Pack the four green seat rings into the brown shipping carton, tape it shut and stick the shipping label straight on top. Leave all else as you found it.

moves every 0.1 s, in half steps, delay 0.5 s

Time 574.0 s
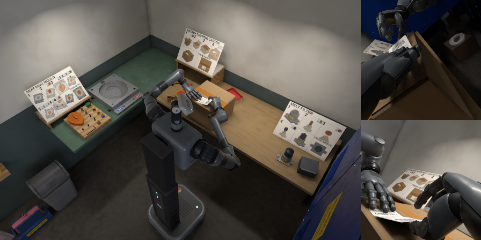C549 R553863612467562571507427568012t517526623i525564625m506543570r487540562e577869475 L514881642517598486427522565030t558397574i533356595m506345599r478355596e436840599

R545428461t500490500i501510500 L531508471
R529456475t500484500i501515500 L536508468
R513486491t500484500i501515500 L536508470
L533512472m500507507r500498499
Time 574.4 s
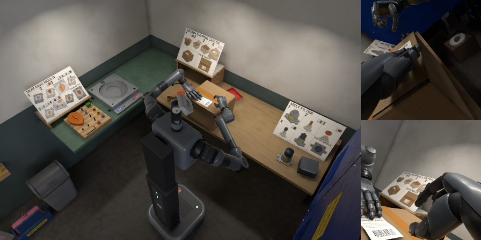C549 R562853603467562571508427568017t517523624i526569625m506544574r487540566e588862467 L514880642517597486427522565029t558397574i533357596m506347601r478357598e436840599

L533510472r500498498e506498503
L531504471
R502502500 L527494475m500507506
L514472485
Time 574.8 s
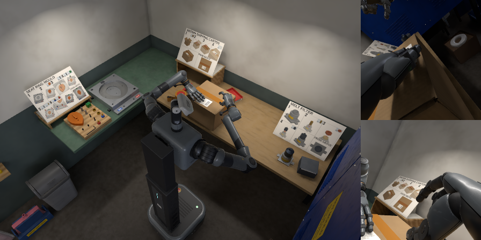C549 R570839595467562571508427568037t517510624i527583625m506544574r487540566e597850460 L521879636517598486427522565028t558397574i533358597m506348603r478358599e436841598

R500502502 L492450499m500504504
L462436514m500499499
L437436525m500495495
L426440528m500494494
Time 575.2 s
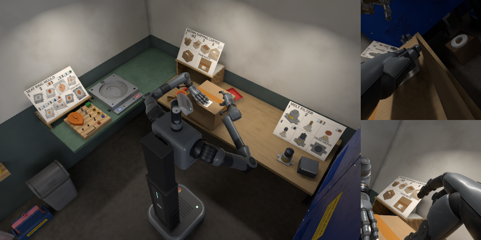C549 R570839596467562571508427568048t516502624i528590625m506544574r487540566e597850460 L527879630517598486427522565027t558397574i533358597m506349604r478356598e437842598

L424440530m500495495
L426440530m500497497
L426440530
L424440530e474460497
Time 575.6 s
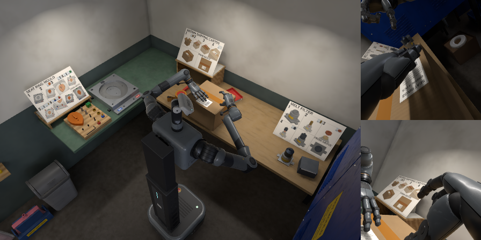C549 R571840596467562571508427568049t516502624i528590625m506544574r487540566e597850460 L523868631514598488427519565025t558397574i533358597m506353608r478356597e435838599

L428446528e480464498
L456464517e488474499
L485488506e498494500
Le502502500
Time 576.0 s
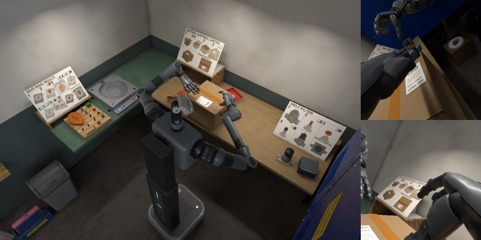C549 R570839596467562571508427568049t516502624i528590625m506544574r487540566e597850460 L507855638515598488427519565028t558397574i533358597m506348602r478356597e427831599

hold
hold
hold
R498498498
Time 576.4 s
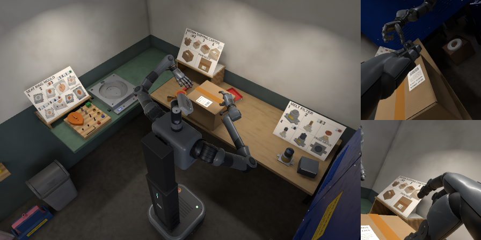C549 R570839596467562571508427568049t516502624i528590625m506544574r487540566e597850460 L495846642515598488427519565028t558397574i533358597m506347601r478356597e422824598

hold
hold
hold
R521496472500508500500t500496500i500504500 L473490505500494500500
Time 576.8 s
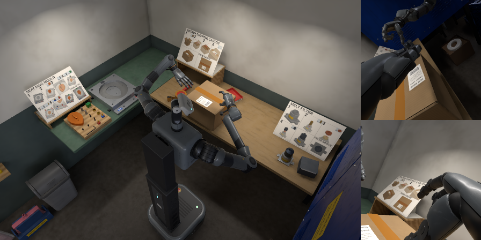C549 R571840596467562571508427568049t516502624i528590625m506544574r487540566e597850460 L495846642514598488427519565028t558397574i533358597m506347601r478356597e423824598

R541490444500514500500 L447480510500488500500
R546486431500516500500t501493500i501507500 L434474511500486500500
R548486431500518500500t500497500i500503500 L435474509500486500500
R550488435500518500500t501493499i501507500 L436478513500486500500e466472480
R549490439500518500500t500497500i500503500 L438480515500488500500
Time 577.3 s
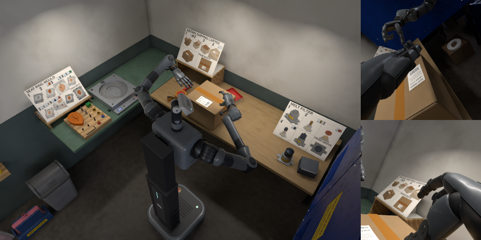C549 R570839596467562571508427568049t516502624i528590625m506544574r487540566e597850460 L495846642514598487427519565028t558397574i533358597m506347601r478356597e423824598

R549490439500518500500t500492498i501507498 L440478515500486500500
R545490441500516500500 L442478512500488502500
R529492461 L463486506500492502500
Ri500502500
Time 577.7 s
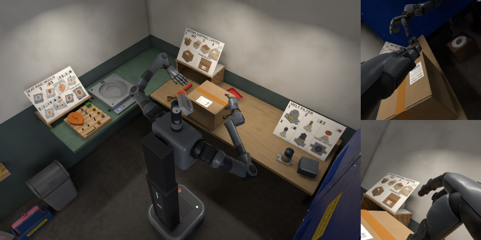C549 R579837584474562574514427567057t517496624i528596625m506544574r487540566e595852446 L484842645515598489421519559028t558397574i533358597m506347601r478356597e415820594

Ri500501500 L502500502
R502504504
hold
L498500498
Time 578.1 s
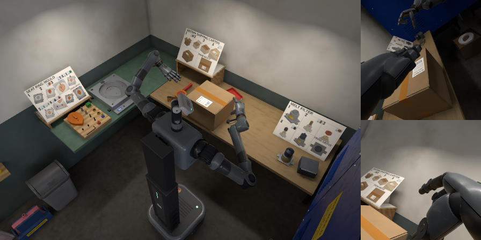C549 R591835569486562577524427564068t517489622i529603624m506544574r487540566e591852432 L469837648517598491415519550028t558397574i533358597m506347601r478356597e409815590

hold
hold
hold
hold
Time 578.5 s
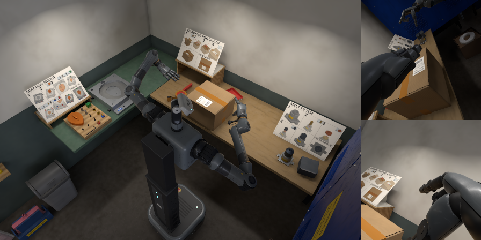C549 R593834568486562577525427563070t517487622i529603624m506544574r487540566e591851430 L468836649517598491415519548028t558397574i533358597m506347601r478356597e408815590

hold
hold
hold
hold
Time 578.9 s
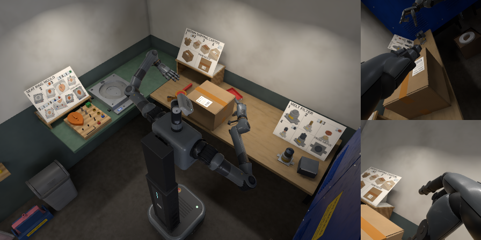C549 R592834567486562577525427563069t517487622i529601625m506544574r487540566e591851430 L467836648517598491415519549028t558397574i533358597m506347601r478356597e408815590

hold
hold
hold
hold
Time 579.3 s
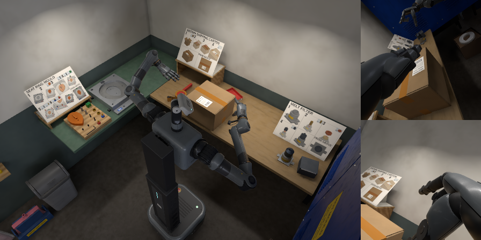C549 R592834568486562577525427563069t517487622i529601625m506544574r487540566e591851430 L468836649516598491415519549028t558397574i533358597m506347601r478356597e408815590

hold
hold
hold
hold
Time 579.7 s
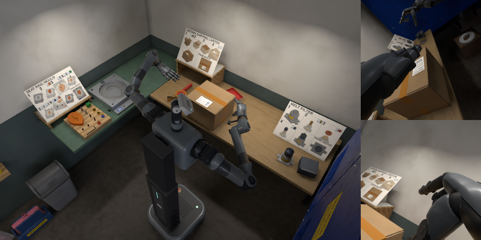C549 R592834568486562577525427563069t517487622i529601625m506544574r487540566e591851430 L468836649516598491415519548028t558397574i533358597m506347601r478356597e408815590

hold
hold
hold
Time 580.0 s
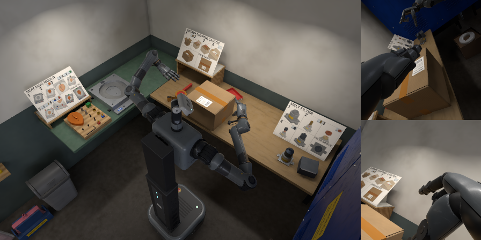C549 R592834567486562577525427563069t517487622i529601625m506544574r487540566e591851430 L468836649516598491415519549028t558397574i533358597m506347601r478356597e408815590

hold
hold
hold
hold
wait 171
done
